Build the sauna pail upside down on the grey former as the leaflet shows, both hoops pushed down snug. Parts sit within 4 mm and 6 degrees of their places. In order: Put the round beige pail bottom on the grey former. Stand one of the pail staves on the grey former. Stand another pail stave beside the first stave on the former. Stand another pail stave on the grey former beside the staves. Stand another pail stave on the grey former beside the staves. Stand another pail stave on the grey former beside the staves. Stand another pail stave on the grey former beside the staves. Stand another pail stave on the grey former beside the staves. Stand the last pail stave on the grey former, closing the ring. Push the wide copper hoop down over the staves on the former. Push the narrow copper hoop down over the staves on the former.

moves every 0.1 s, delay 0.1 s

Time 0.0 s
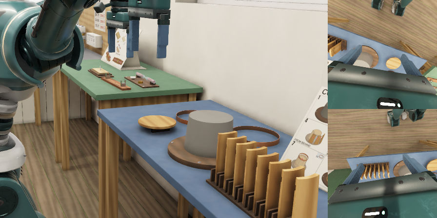C516 R495530481500600500443501582110e470491413 L469543560499600500443499582110e424498618

hold
R500501500 L500501500
Re502498499 Le501498501
Re503496498 Le501495502
Re504494497 Le501492502
Re505494497 L500501500e502491502
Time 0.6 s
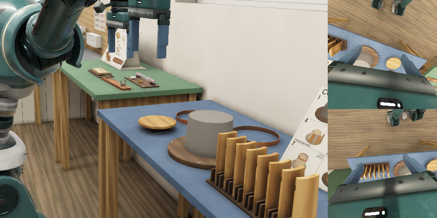C516 R495530481500600500443501582110e471490412 L470543560499600500443499582110e425496619

Re505493497 Le502490503
Re505492497 Le502490503
Re505493497 Le502490502
Re504494498 L500500500e502491502
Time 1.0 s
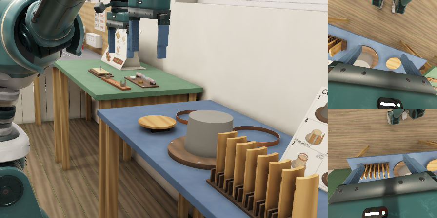C516 R495530481500600500443500582110e473486411 L469544560499600500443499582110e426492620

R500499500e503495498 Le501494501
Re501497499 L500499500
L500499500
hold
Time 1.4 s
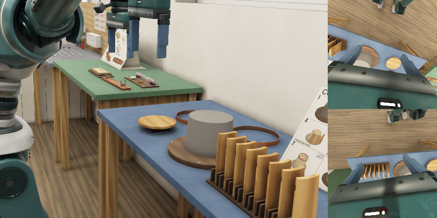C516 R495530481501600500443501582110e474485410 L469543560499600500443499582110e426490620

hold
hold
B505501499
B515504496
B527507492
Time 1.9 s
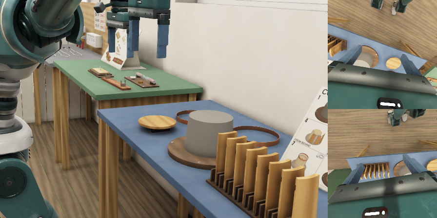C516 R496530482501600500443500582110e475485412 L470543560499600500443499582110e428490622

B539509489
B549511487
B557513485
B563514483
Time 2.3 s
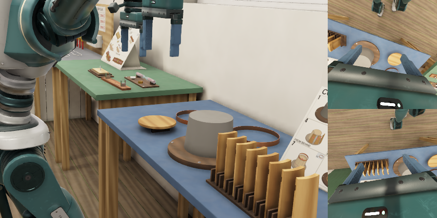C516 R507530492501600500446501584110e484485423 L484543571499600500446499584110e445490635

B565515483
B565515483
B562514483
R499500499 B557513484
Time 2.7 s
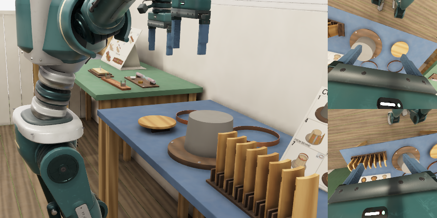C516 R525530507500600500450501587110e499485439 L506543587499600500450499587110e470490652

B549511487
B539509490
B528507492
B516504495
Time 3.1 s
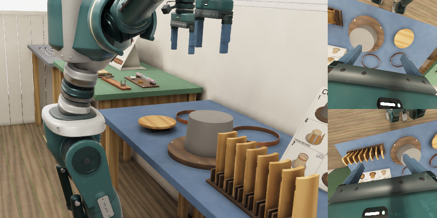C516 R538530517500600499453501588110e508485449 L522543598499600500453499589110e487490663

hold
hold
hold
hold
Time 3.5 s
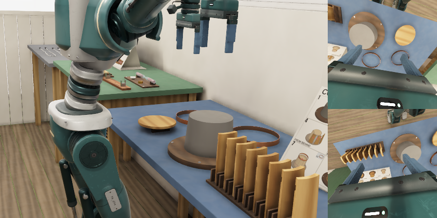C516 R539530517500600500454501589110e509485450 L524543599499600500454499589110e488490664

hold
hold
hold
hold
hold
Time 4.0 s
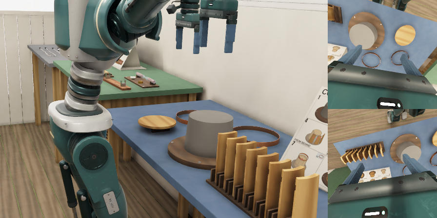C516 R540530517500600500454501589110e509485450 L524543599499600500454499589110e488490664

R501501500501502500500
R502502499502505500500
R504503499503508501500
R505505499503510502500
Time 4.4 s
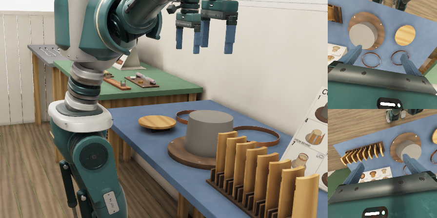C516 R540531517500600502458499591110e509486449 L524543599499600500454499589110e488490664

R506506499504513502500
R507507499505515502500e498512495
R508509500506517503500e500516495
R509511501506518504500e502518495
